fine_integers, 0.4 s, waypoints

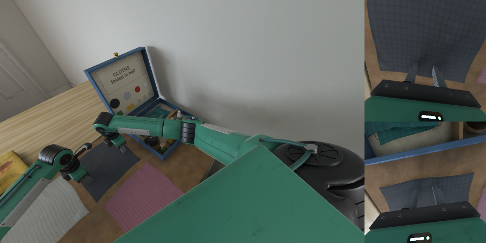R 626 37 797, 0 0 -100, -93 -37 0, 38. L 555 214 796, 1 0 -100, -93 -36 -1, 39. Base. Head -31 49. Camera 123 -39 1458, 56 -35 -75, -52 -85 0
62589,3661,79691,-25971,17607,-35,3800,55475,21408,79579,-25885,17699,-163,3900,0,0,0,-5482,8483

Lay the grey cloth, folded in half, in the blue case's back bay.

62597,3669,79027,-25962,17600,-24,3800,55401,21442,78984,-25879,17697,-151,3592,13,3,5,-5479,8482
